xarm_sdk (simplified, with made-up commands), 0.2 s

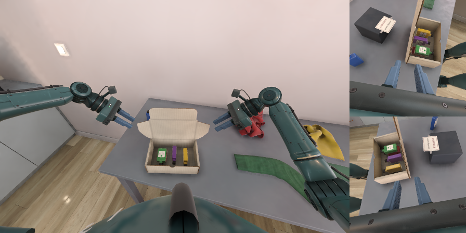R 497 -162 181, 3 70 -72, 100 -1 3, 30. L 493 217 184, 3 -70 -72, -100 -3 -2, 30. Base. Head 3 42. Camera 113 4 570, 74 4 -67, 5 -100 0
right.set_servo_cartesian([497.5, -162.0, 181.0, 177.7, -44.1, 91.2])
right.set_gripper_position(229)
left.set_servo_cartesian([493.4, 217.1, 184.3, -178.2, -44.2, -89.7])
left.set_gripper_position(233)
base.move(0.0, 0.0, 0.0)
head.move(2.8, 42.0)

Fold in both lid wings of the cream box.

right.set_servo_cartesian([499.3, -143.3, 168.8, 178.1, -44.1, 91.6])
left.set_servo_cartesian([493.0, 201.7, 167.9, -179.0, -44.2, -89.2])
base.move(-0.1, 0.1, 0.0)
